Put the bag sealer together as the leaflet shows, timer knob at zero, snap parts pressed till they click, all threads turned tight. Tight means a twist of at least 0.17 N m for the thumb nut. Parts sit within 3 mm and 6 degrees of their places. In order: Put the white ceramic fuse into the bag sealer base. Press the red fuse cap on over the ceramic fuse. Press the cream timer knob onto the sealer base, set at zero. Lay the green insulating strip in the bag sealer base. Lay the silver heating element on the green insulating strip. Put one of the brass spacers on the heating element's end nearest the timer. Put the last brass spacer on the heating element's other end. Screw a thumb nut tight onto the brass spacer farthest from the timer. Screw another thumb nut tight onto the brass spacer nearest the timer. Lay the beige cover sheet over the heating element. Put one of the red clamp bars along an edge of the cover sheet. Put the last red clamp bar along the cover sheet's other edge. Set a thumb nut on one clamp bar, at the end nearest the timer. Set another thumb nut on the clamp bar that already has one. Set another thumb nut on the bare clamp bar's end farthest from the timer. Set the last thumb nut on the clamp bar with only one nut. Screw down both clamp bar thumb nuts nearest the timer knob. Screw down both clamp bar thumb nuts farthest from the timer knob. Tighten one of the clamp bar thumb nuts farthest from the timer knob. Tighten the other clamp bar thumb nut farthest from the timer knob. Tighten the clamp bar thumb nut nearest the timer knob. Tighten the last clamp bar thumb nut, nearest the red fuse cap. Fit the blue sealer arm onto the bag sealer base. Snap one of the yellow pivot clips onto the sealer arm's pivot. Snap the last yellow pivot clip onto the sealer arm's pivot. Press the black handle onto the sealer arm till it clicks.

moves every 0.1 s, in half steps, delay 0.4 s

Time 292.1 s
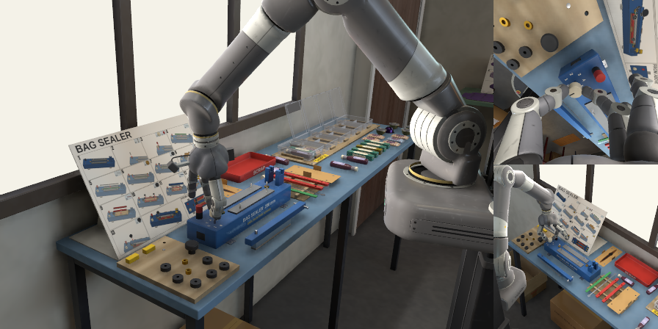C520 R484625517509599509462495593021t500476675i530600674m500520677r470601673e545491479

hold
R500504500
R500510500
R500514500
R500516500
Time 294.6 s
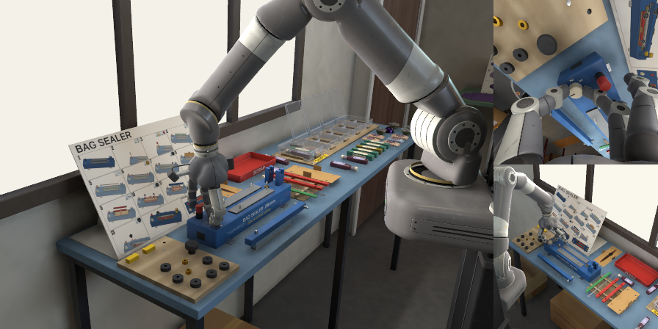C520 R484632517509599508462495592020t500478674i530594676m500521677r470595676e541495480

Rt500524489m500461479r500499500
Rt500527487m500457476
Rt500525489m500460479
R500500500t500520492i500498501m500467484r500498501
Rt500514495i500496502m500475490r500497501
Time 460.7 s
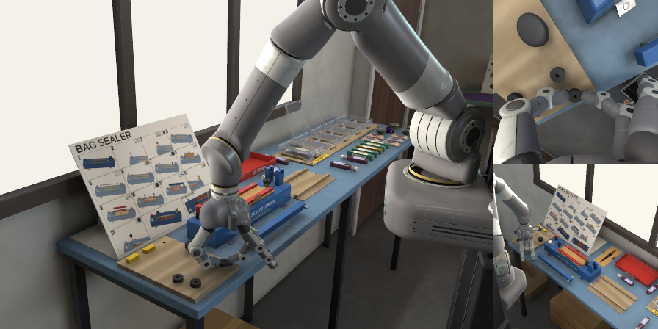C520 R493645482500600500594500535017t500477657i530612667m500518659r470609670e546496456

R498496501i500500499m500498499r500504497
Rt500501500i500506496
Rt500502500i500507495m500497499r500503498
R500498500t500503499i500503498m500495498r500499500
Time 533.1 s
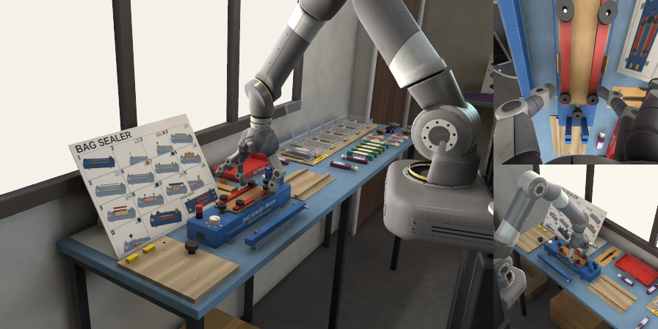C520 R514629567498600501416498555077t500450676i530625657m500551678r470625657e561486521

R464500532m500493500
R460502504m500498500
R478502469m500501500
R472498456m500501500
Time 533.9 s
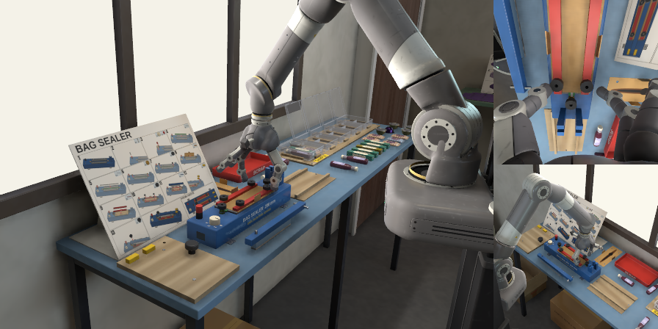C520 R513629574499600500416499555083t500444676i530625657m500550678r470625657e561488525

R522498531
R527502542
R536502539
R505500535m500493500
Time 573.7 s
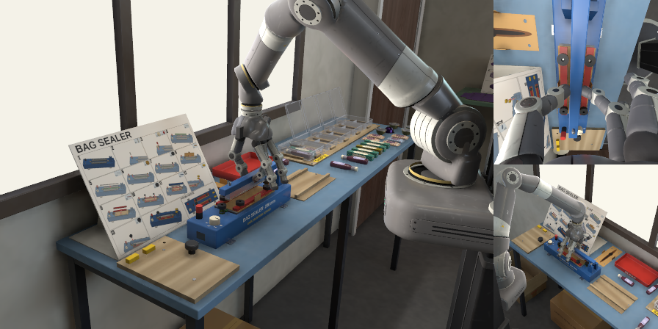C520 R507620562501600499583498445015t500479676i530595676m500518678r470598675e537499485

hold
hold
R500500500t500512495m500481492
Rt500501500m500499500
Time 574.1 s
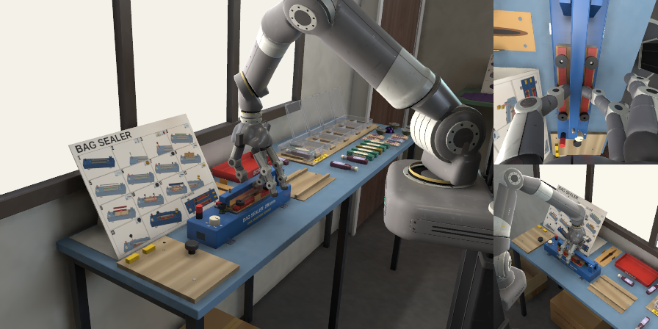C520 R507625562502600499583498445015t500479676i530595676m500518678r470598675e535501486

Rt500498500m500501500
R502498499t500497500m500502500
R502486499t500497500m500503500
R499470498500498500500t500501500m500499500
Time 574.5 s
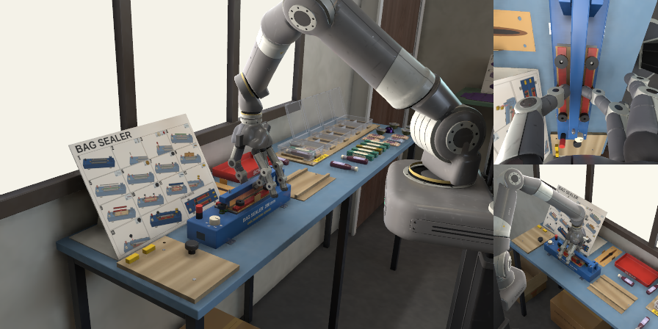C520 R507625562501600499583498445016t500479676i530595676m500518678r470598675e535501486

R498450494500492500500t500494500i500510495m500507500r500509495
R498442485500480500500t500495500i500517491r500515491
R492460465500454500500i500517490r500516490
R488490444499430498500i500516489r500514490
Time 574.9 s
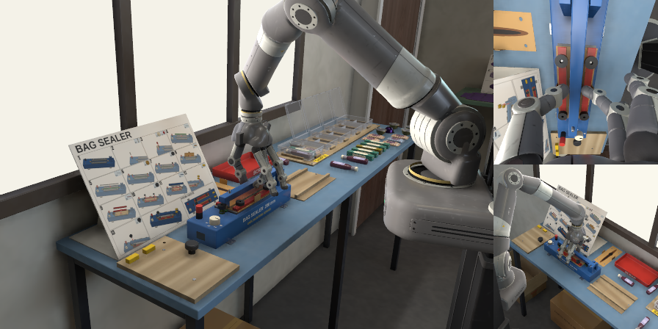C520 R507623562501600499584498445022t500475676i530595676m500521679r470598675e536500486

R484504434499418498500i500514490r500512491
R484504434500414500500i500511492r500509492
R486502433500414500500i500506495r500506495
R485502431500414500500
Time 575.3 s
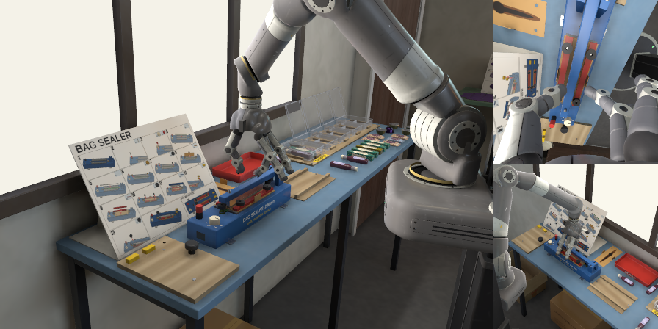C520 R506613556501600499595499468033t500471676i530611667m500527679r470613666e543493483

R485504431498414501500i500502498
R486504433498414501500
R487502435500414500500
R486502433500414500500
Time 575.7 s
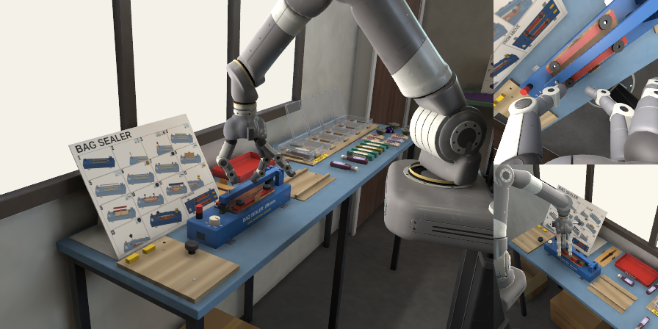C520 R502614539502600501591498542034t500471676i530622659m500528679r470625657e553484480

R485504431497414499500
R484504434497416499500
R478506438500416500500
R471510443500414500500
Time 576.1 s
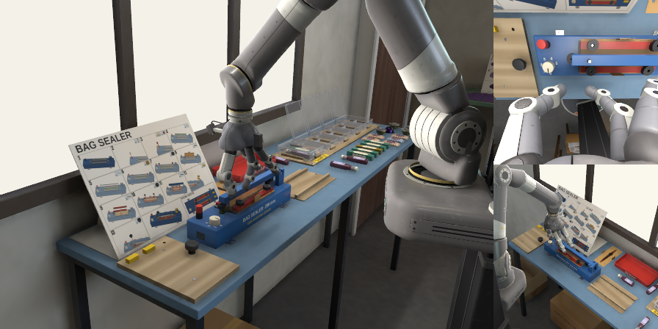C520 R499615526500600502552498585034t500471676i530623659m500528679r470625657e558481480

R454516453497414499500
R440520465497414499500
R431524470498414501500
R430526471498414501500
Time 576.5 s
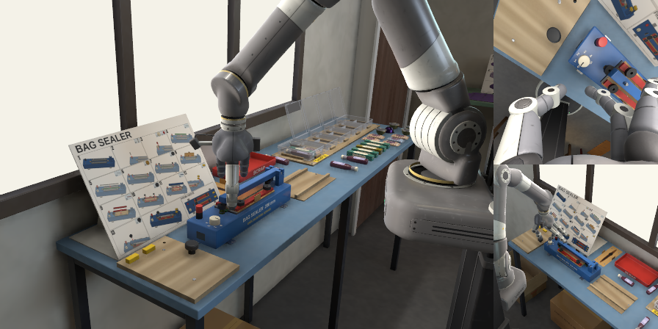C520 R494617510500600502480498598034t500471676i530623659m500528679r470625657e560480481

R428526472500414500500
R426526473500414500500
R426526473498416501500
R426526473498414501500
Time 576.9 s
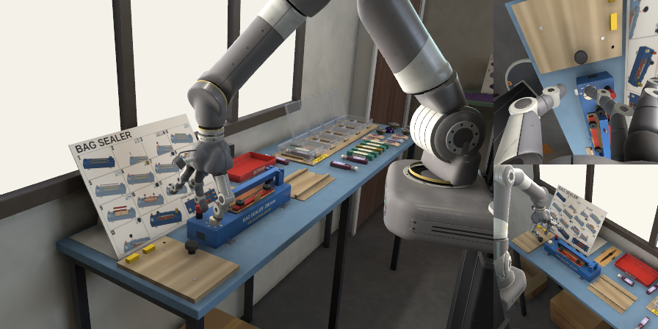C520 R482621504500600501429499570034t500471676i530623659m500528679r470625657e553484483

R426526473498414501500
R425526472499414503500
R426524473499414503500
R429524474500418500500
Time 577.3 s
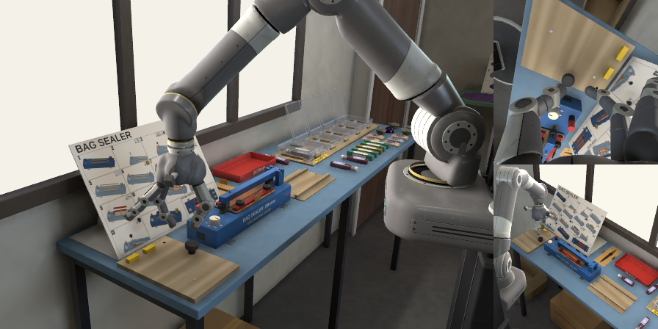C520 R465627498500600500401500511034t500471676i530623659m500528679r470625657e542493487

R437522476500426500500
R448520478499438503500
R466516488499460503500
R482512495499478503500
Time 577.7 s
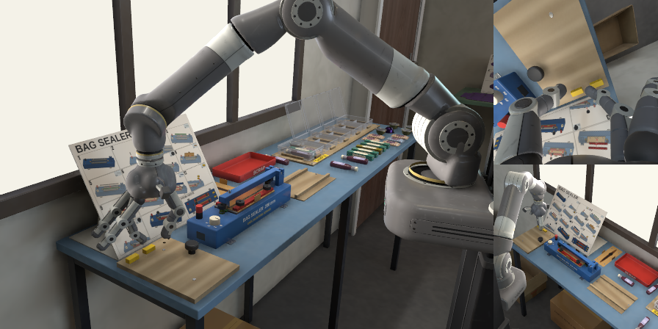C520 R447633491501600500420501440034t500471676i530623659m500528679r470625657e529510492

R492506498
R497502499
R500500500500500500500
hold
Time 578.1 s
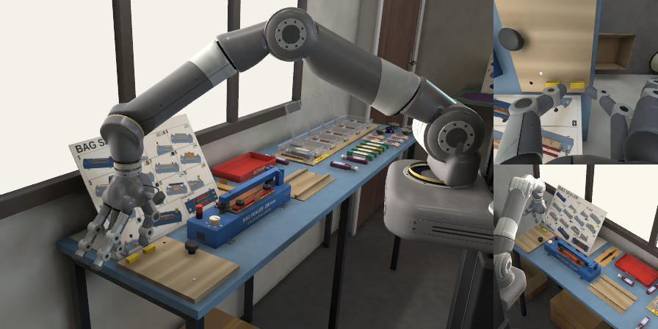C520 R439637488501600500443500418034t500471676i530623659m500528679r470625657e524517493

R500500500
hold
R500502500
R499510498
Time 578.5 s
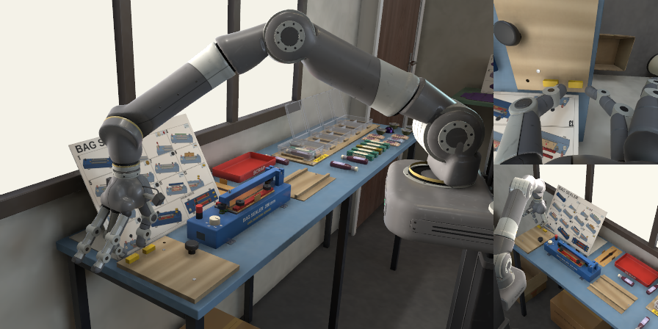C520 R438637487500600500445500416034t500471676i530623659m500528679r470625657e524518493

R498520497
R499524498
R502524499t500501500i500502498m500498500
R503514501t500505499i500501499m500492498r500499501
R501504502t500511496i500497502m500483494r500496504
Rt500511497i500495504r500493506
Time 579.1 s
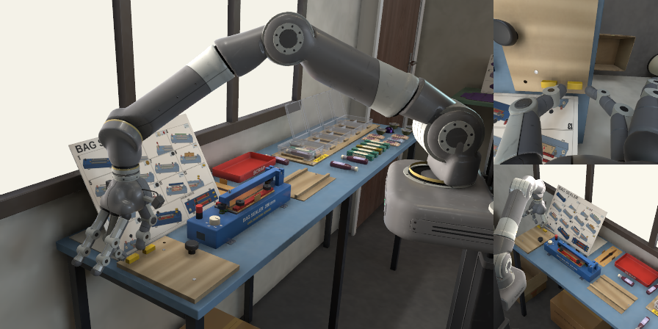C520 R438640487500600500445500416034t500471676i530623659m500528679r470625657e523520493

Rt500511497i500495504m500485495r500492506
Rt500512497i500497502m500484495r500493505
Rt500512496i500499501m500483494r500493505
Rt500513496i500499500m500482494r500492505
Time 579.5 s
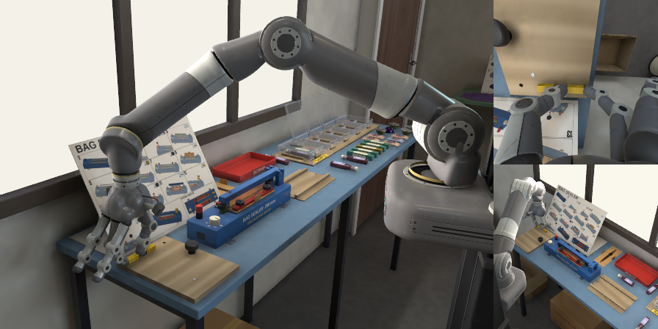C520 R438643487500600500445500416027t500473676i530621661m500524677r470623658e522522493

Ri500500499m500481493r500492505
Ri500498501r500492505
Rt500512496i500492505m500482494r500492505
R500498500t500511497m500484495r500492505
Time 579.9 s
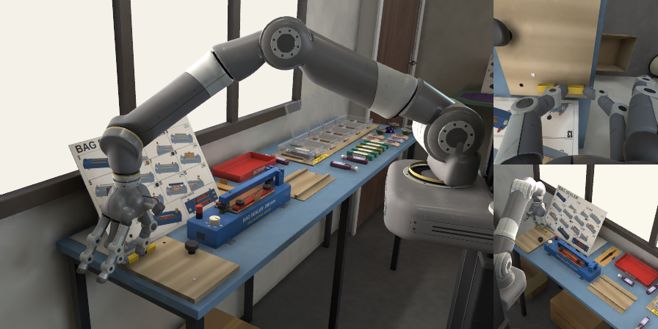C520 R438643487500600500445500416026t500474676i530611668m500523677r470614665e522522493

R500486500i500492505r500493503
R500472500m500485495r500496502
R501454502t500510497i500497501r500497501
R502446503t500509497m500487496r500497501
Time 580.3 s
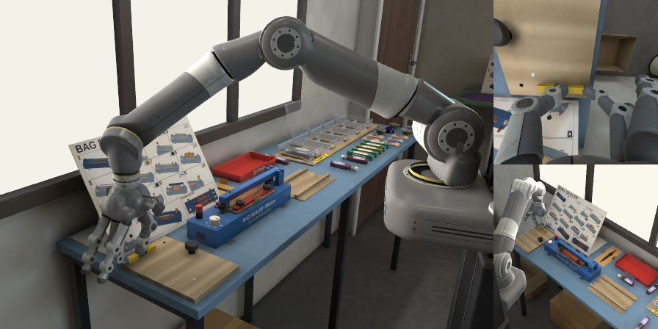C520 R438643487500600500445500416026t500474675i530609669m500523677r470604672e522522493

R505450508t500508497i500498501m500488496
R510466512i500496502m500489497
R508484509
Ri500498501
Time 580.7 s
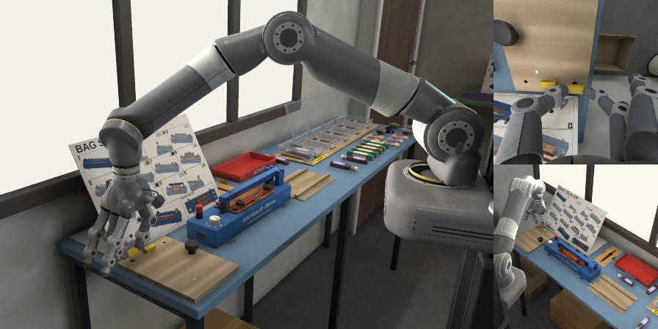C520 R438635487500600500445500416026t500474676i530600674m500523677r470597675e525516493

R499500498i500498500m500488496
hold
R500496500
R501484502
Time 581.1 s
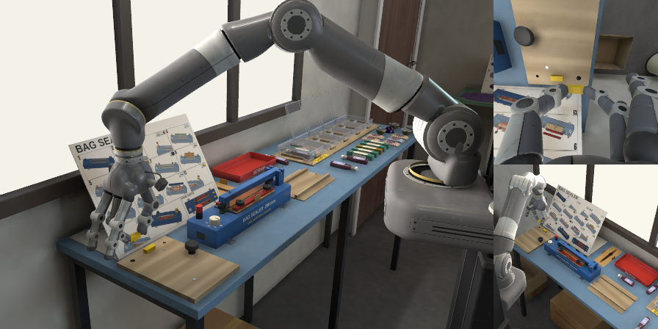C520 R440629489500600500445500416027t500474676i530597676m500524678r470594676e527513494

R504468507
R524458530
R546456558
R564468583
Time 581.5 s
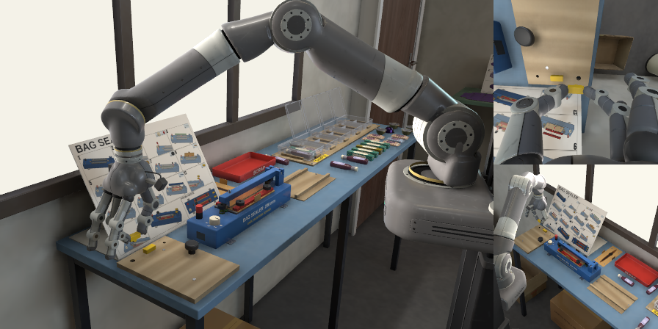C520 R440629489500600500445500416027t500474675i530595676m500524678r470594676e527513494

R573484593
R578492597501500497500
R578492597
R578490597
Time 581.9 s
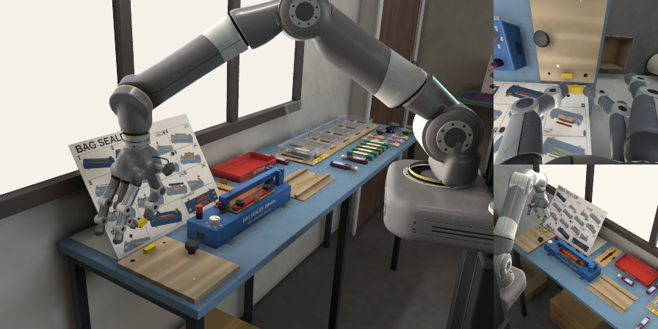C520 R445621495500600500445500416027t500474675i530595676m500524678r470595676e532505497

R578490600
R578492600
R578492597503500498500
R577492596
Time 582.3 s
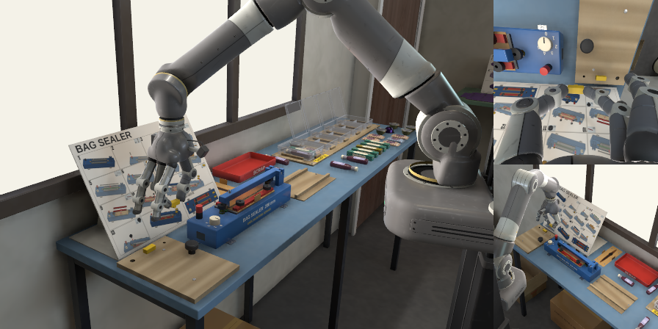C520 R462618517500600500445500416027t500474675i530595676m500524678r470595676e544494507

R578492597
R578492600
R576490598
R577492596
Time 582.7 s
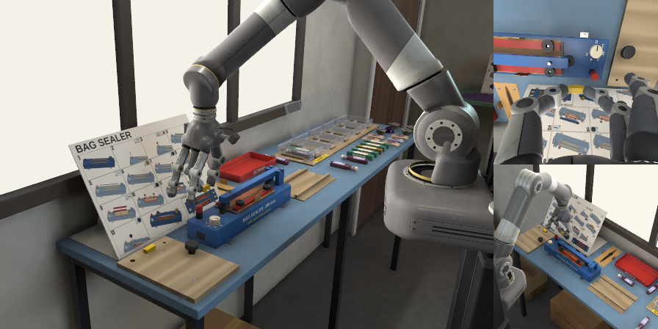C520 R479616539500600501446501416027t500474675i530595676m500524678r470595676e555488515

R575492597501500497500
R578492600
R576492598
R572494592
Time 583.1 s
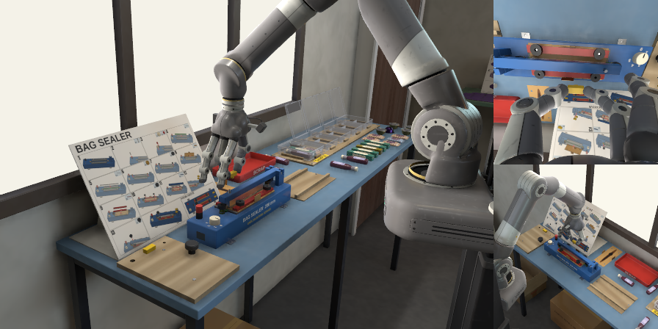C520 R496614560500600501445501416027t500474675i530595676m500524678r470595676e564484522

R565502580502502499500e515506524
R537516547
R511526517502500499500
R500520500
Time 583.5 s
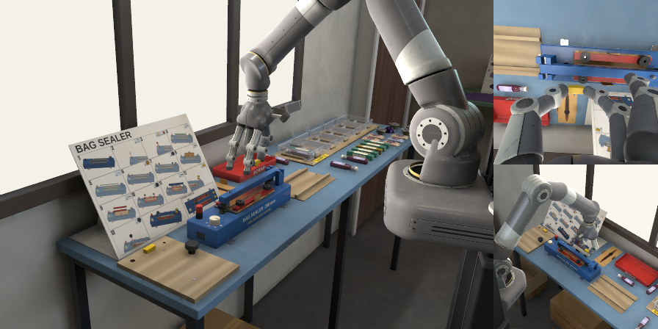C520 R513612582501600501446502416027t500474675i530595676m500524678r470595676e572484529

R501508497
R500500500
hold
hold
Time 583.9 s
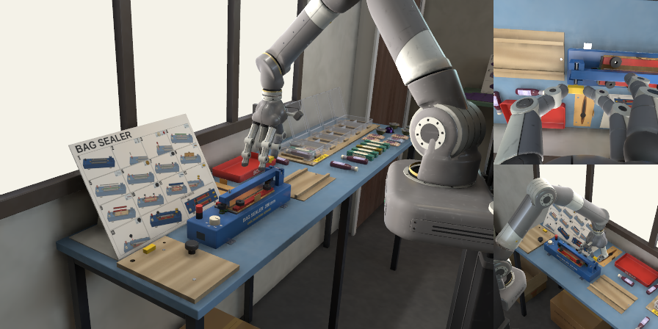C520 R522615593502600502445502416027t500474675i530595676m500524678r470595676e574486534

hold
R502502499
R503508498500502500500
R502512499
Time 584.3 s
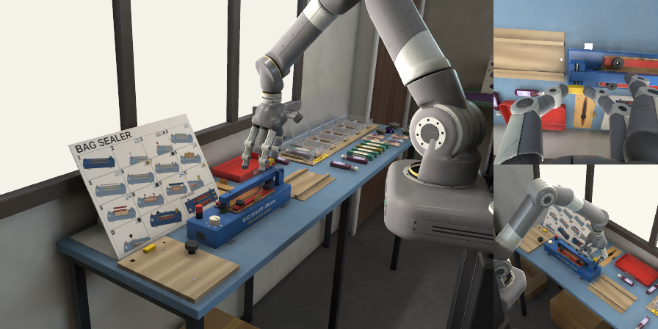C520 R522616593502600502445503416027t500474675i530595676m500524678r470595676e573486534

R500512500
R500510500
R502508499t500511496i500502500m500483494r500502499
R502510499t500520492i500505498m500469487r500505498
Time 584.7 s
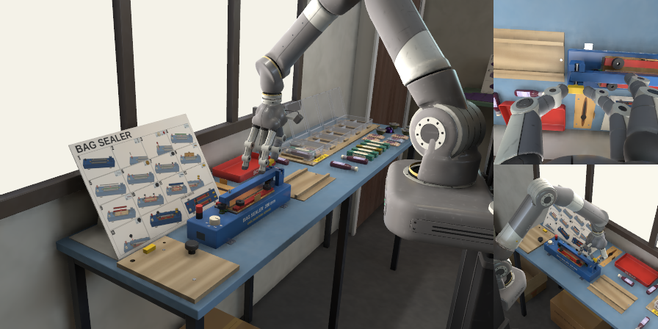C520 R523617593502600502445503417027t500474675i530595676m500524678r470595676e573486535

R500512500t500529487i500503499m500457478r500504498
R500516500t500529487i500499500m500457478r500501500
R499520498500500500500t500529487m500457477r500498501
R501520497i500497501r500497501
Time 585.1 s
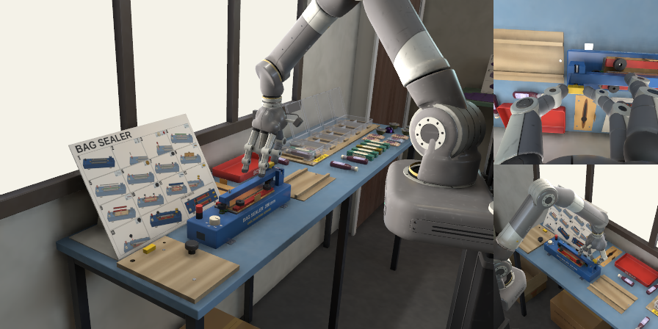C520 R523619593502600502445503417026t500474675i530596676m500524677r470595676e572487535

R501520497r500497501
hold
hold
R501510497
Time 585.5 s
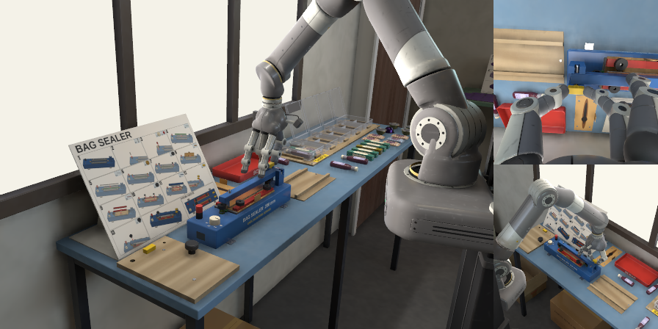C520 R523620593501600503444503417025t500475675i530597675m500523677r470598675e572487536

R501502497
R501496497
R501492497
hold
hold
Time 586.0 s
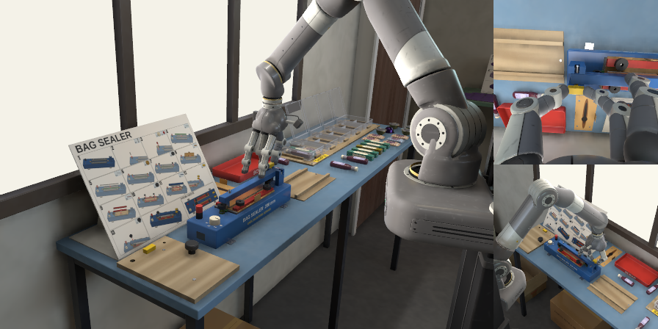C520 R523620593502600503444503417024t500475675i530595676m500523677r470595676e572487535

hold
Rt500515495m500477491
Rt500499500m500499500
Rt500498500m500501500
Rt500498500m500502500
